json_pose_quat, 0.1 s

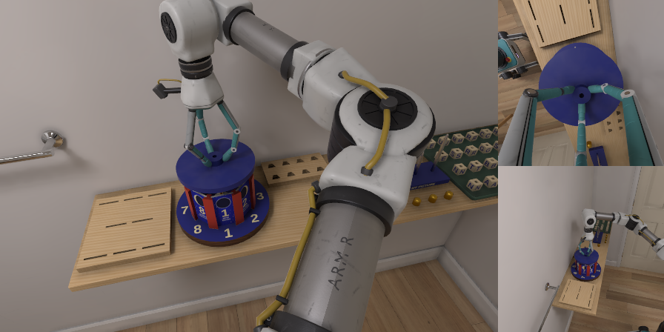R 649 -305 176, 1 -2 -100, 65 -76 2, 30, tips 0 -20 198, 19 12 199, -18 13 199. Base. Camera 101 -262 592, 75 -17 -64, -27 -96 -7
{"arm": {"position": [0.649, -0.305, 0.176], "rotation": [0.011, 0.938, 0.347, 0.003], "gripper": 0.030, "thumb": [0.000, -0.020, 0.198], "index": [0.019, 0.012, 0.199], "middle": [-0.018, 0.013, 0.199]}, "base": [0.000, 0.000, 0.000]}

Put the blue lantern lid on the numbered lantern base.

{"arm": {"position": [0.650, -0.305, 0.174], "gripper": 0.015, "thumb": [0.000, 0.004, 0.190], "index": [-0.015, -0.007, 0.183], "middle": [0.016, -0.007, 0.183]}}
